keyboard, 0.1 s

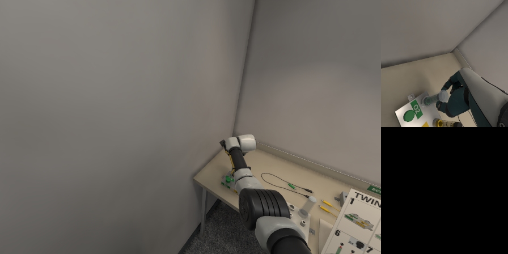R 260 566 618, 2 100 -1, 20 0 98, 14, tips 15 24 125, 16 62 126, 7 45 70, -10 41 62, -22 40 57. Base. Camera 719, 0 49 87, 100 0 0

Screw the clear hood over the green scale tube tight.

> z4 thumb -1 -5 1 index -1 5 1
